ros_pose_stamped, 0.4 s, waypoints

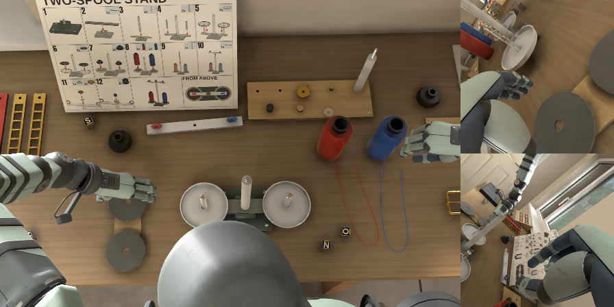R 381 -283 1072, 8 42 -91, 20 88 43, 7, tips 13 25 104, 13 53 106, 6 36 62, -9 33 55. L 392 262 805, 0 -2 -100, 0 100 -2, 81, tips 13 19 98, 18 -98 99, 3 -98 100, -11 -99 97. Base. Camera 77 30 1935, 35 0 -94, -3 -100 -1
right_pose: {position: {x: 0.3812, y: -0.2834, z: 1.0718}, orientation: {x: 0.105, y: 0.970, z: 0.217, w: 0.019}}
right_gripper: {position: 0.0072}
right_thumb: {thumb_x: 0.0129, thumb_y: 0.0251, thumb_z: 0.1040}
right_index: {index_x: 0.0128, index_y: 0.0535, index_z: 0.1057}
right_middle: {middle_x: 0.0056, middle_y: 0.0363, middle_z: 0.0622}
right_ring: {ring_x: -0.0085, ring_y: 0.0334, ring_z: 0.0553}
left_pose: {position: {x: 0.3919, y: 0.2620, z: 0.8047}, orientation: {x: 0.000, y: -1.000, z: 0.012, w: 0.002}}
left_gripper: {position: 0.0806}
left_thumb: {thumb_x: 0.0126, thumb_y: 0.0190, thumb_z: 0.0982}
left_index: {index_x: 0.0176, index_y: -0.0981, index_z: 0.0991}
left_middle: {middle_x: 0.0033, middle_y: -0.0982, middle_z: 0.1001}
left_ring: {ring_x: -0.0106, ring_y: -0.0991, ring_z: 0.0968}
base: {forward: 0.0000, left: 0.0000, turn_left: 0.000}

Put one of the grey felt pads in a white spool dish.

right_pose: {position: {x: 0.3809, y: -0.2833, z: 1.0719}, orientation: {x: 0.105, y: 0.970, z: 0.217, w: 0.019}}
right_gripper: {position: 0.0077}
right_index: {index_x: 0.0126, index_y: 0.0533, index_z: 0.1056}
right_middle: {middle_x: 0.0055, middle_y: 0.0369, middle_z: 0.0614}
right_ring: {ring_x: -0.0085, ring_y: 0.0334, ring_z: 0.0549}
left_pose: {position: {x: 0.3925, y: 0.2610, z: 0.7799}, orientation: {x: 0.000, y: -1.000, z: 0.012, w: 0.000}}
left_thumb: {thumb_x: 0.0125, thumb_y: 0.0192, thumb_z: 0.0981}
left_index: {index_x: 0.0175, index_y: -0.0985, index_z: 0.0988}
left_middle: {middle_x: 0.0033, middle_y: -0.0983, middle_z: 0.1001}
left_ring: {ring_x: -0.0106, ring_y: -0.0984, ring_z: 0.0972}
base: {forward: 0.0000, left: 0.0001, turn_left: 0.000}
